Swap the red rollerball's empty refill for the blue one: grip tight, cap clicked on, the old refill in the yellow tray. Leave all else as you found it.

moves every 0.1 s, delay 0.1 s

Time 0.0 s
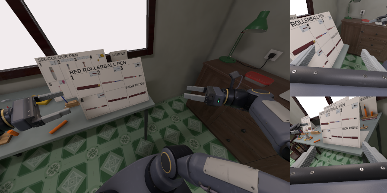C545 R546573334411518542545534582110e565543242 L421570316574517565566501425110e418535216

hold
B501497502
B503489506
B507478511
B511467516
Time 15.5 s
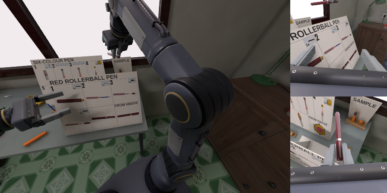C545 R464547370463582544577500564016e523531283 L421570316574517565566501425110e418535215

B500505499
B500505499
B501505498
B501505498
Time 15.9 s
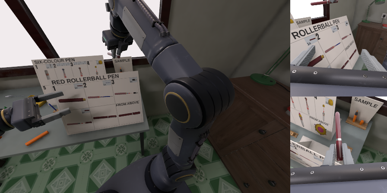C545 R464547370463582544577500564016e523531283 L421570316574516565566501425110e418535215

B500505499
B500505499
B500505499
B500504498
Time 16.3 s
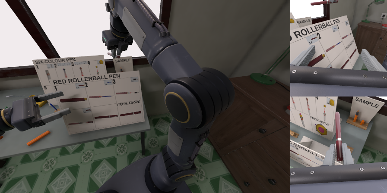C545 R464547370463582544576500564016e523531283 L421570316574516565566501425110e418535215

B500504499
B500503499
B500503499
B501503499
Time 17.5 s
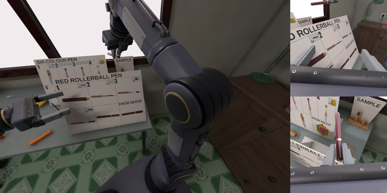C545 R464547370463582544577500564016e523531283 L421570316574516565566501425110e418535215

B500501499
B500502499
hold
B500502500
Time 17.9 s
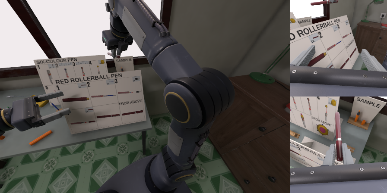C545 R464547370463582544577500564016e523531283 L421570316574517565566501425110e418535215

B500503499
B500504499
B500504499
B500504499
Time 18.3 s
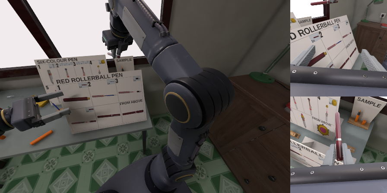C545 R464547370463582544577500564016e523531283 L421570316574516565566501425110e418535215

B501504499
B501504499
B500504498
B500505498
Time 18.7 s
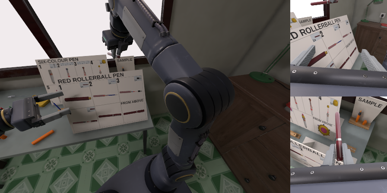C545 R464547370463582544577500564016e523531283 L421570316574516565566501425110e418535215

B500505499
B500506499
B500505498
B501505498
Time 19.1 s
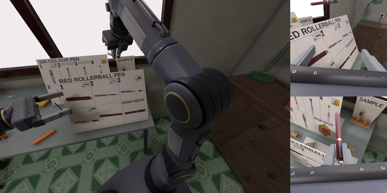C545 R464547370463582544577500564016e523531283 L421570316574516565566501425110e418535215

B501505498
B500506499
B500506499
B500506498
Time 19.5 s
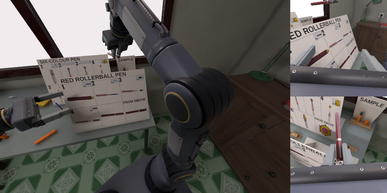C545 R464547370463582544577500564016e523531283 L421570316574516565566501425110e418535215

B500505498
B500505499
B501505499
B501505498
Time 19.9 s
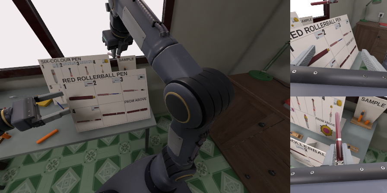C545 R464547370463582544577500564016e523531283 L421570316574516565566501425110e418535215

B500504498
B500504499
B500504499
B500504499
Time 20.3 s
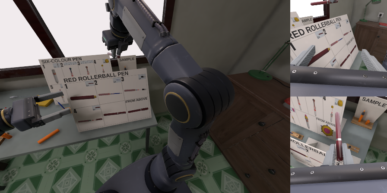C545 R464547370463582544576500564016e523531283 L421570316574516565566501425110e418535215

B500503499
B500503499
hold
B500502500
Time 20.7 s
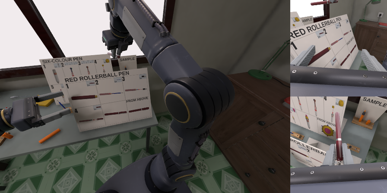C545 R464547370463582544577500564016e523531283 L421570316574516565566501425110e418535215

hold
B500502499
hold
hold
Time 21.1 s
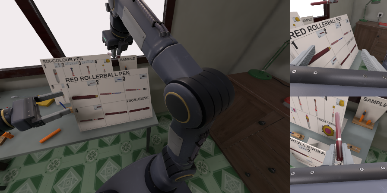C545 R464547370463582544577500564016e523531283 L421570316574516565566501425110e418535215

hold
hold
B500501500
hold
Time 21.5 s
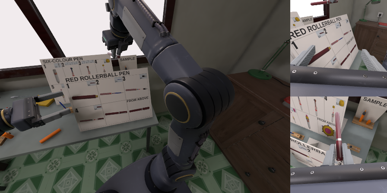C545 R464547370463582544577500564016e523531283 L421570316574516565566501425110e418535215

B500502500
B501502499
B501503499
B500503499
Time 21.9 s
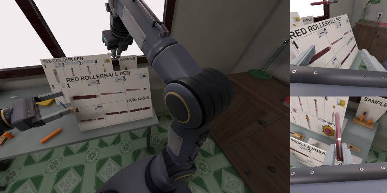C545 R464547370463582544576500564016e523531283 L421570316574516565566501425110e418535215

B500503499
B500504499
B500504499
B500504499
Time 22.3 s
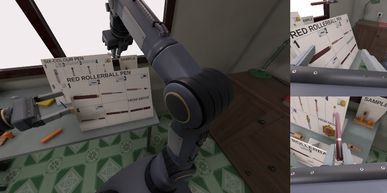C545 R464547370463582544577500564016e523531283 L421570316574517565566501425110e418535215

B500505499
B500505498
B500505498
B501505499
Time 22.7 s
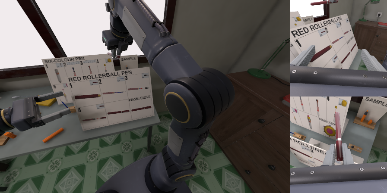C545 R464547370463582544577500564016e524531283 L421570316574516565566501425110e418535215

B501505499
B500506498
B500506498
B500505499
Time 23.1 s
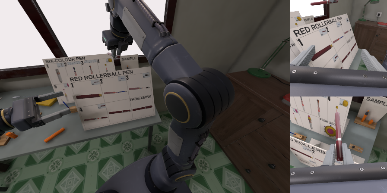C545 R464547370463582544577500564016e523531283 L421570316574516565566501425110e418535215

B500505499
B500506498
B501506498
B501505498
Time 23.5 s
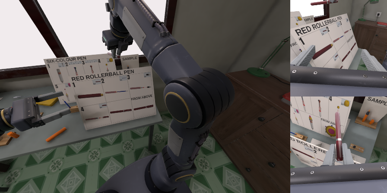C545 R464547370463582544577500564016e523531283 L421570316574516565566501425110e418535215

B500505499
B500505499
B500505499
B500504498
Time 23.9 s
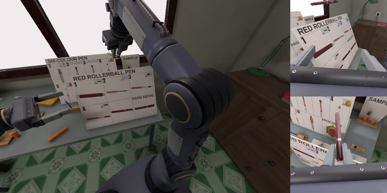C545 R464547370463582544576500564016e524531283 L421570316574516565566501425110e418535215

B500504498
B501504499
B501504499
B500503499
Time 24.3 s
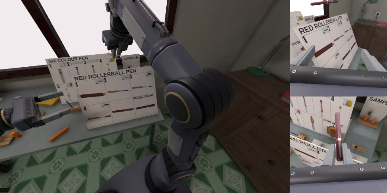C545 R464547370463582544576500564016e523531283 L421570316574516565566501425110e418535215

B500503499
hold
B500502500
B500502500
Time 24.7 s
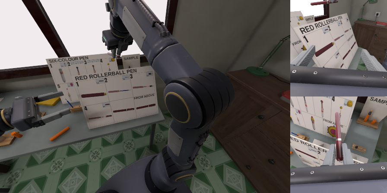C545 R464547370463582544577500564016e523531283 L421570316574516565566501425110e418535215

hold
hold
hold
B500501499
hold
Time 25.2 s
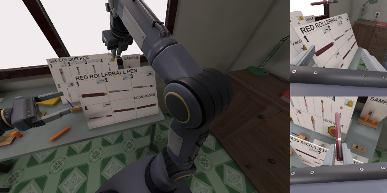C545 R464547370463582544577500564016e523531283 L421570316574516565566501425110e418535215

hold
B500501500
B500502500
B500503500
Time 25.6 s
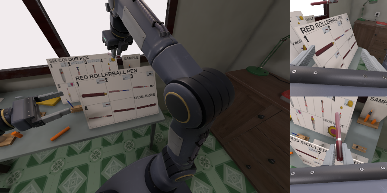C545 R464547370463582544577500564016e523531283 L421570316574517565566501425110e418535215

B500503499
B500503499
B500503499
B500503499
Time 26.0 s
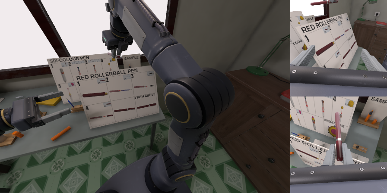C545 R464547370463582544577500564016e523531283 L421570316574516565566501425110e418535215

B500504499
B500504499
B501505498
B501505498
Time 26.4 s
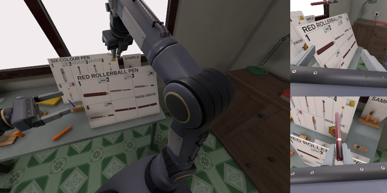C545 R464547370463582544577500564016e523531283 L421570316574516565566501425110e418535215

B500505499
B500505499
B500505498
B500505498
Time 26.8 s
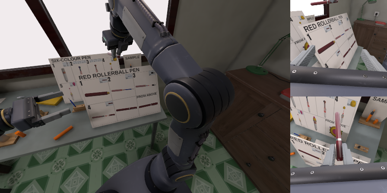C545 R464547370463582544576500564016e523531283 L421570316574516565566501425110e418535215

B500505499
B501506499
B501506498
B500506498
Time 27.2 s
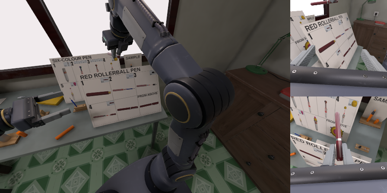C545 R464547370463582544577500564016e523531283 L421570316574516565566501425110e418535215

B500505499
B500505499
B500505498
B500505498
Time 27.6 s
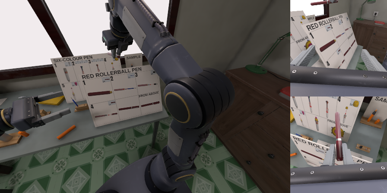C545 R464547370463582544577500564016e523531283 L421570316574516565566501425110e418535215

B501505499
B501505499
B500504499
B500504499
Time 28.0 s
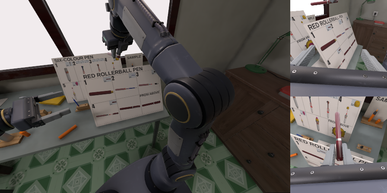C545 R464547370463582544577500564016e523531283 L421570316574516565566501425110e418535215

B500504499
B500503499
B500503499
hold
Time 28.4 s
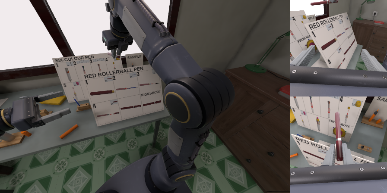C545 R464547370463582544577500564016e523531283 L421570316574516565566501425110e418535215

B500502499
B500502499
hold
B500501500
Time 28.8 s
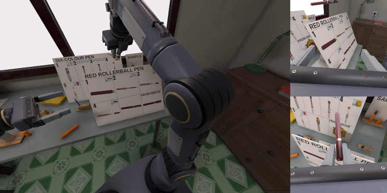C545 R464547370463582544577500564016e523531283 L421570316574516565566501425110e418535215

hold
hold
hold
B500501500
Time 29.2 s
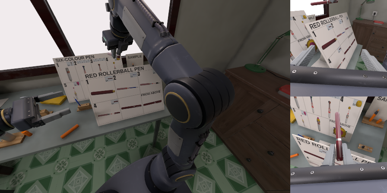C545 R464547370463582544577500564016e523531283 L421570316574516565566501425110e418535215

hold
B500502499
B500502499
B501503499
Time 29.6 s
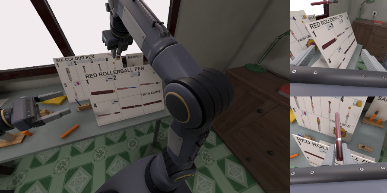C545 R464547370463582544577500564016e523531283 L421570316574516565566501425110e418535215

B501503499
B500503499
B500503499
B500504499
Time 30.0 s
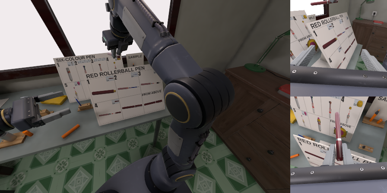C545 R464547370463582544577500564016e523531283 L421570316574516565566501425110e418535215

B500504499
B500504499
B500505499
B500505498
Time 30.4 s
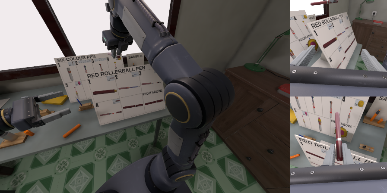C545 R464547370463582544577500564016e523531283 L421570316574516565566501425110e418535215

B501505498
B501505498
B500506499
B500506499
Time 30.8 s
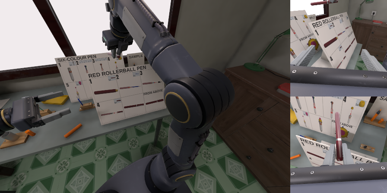C545 R464547370463582544577500564016e524531283 L421570316574516565566501425110e418535215

B500505498
B500505498
B500506498
B501506499
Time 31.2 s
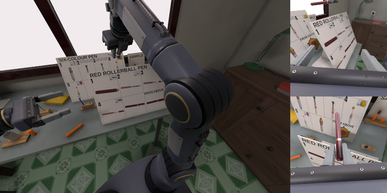C545 R464547370463582544577500564016e523531283 L421570316574517565566501425110e418535215

B501505499
B500505499
B500505498
B500505498
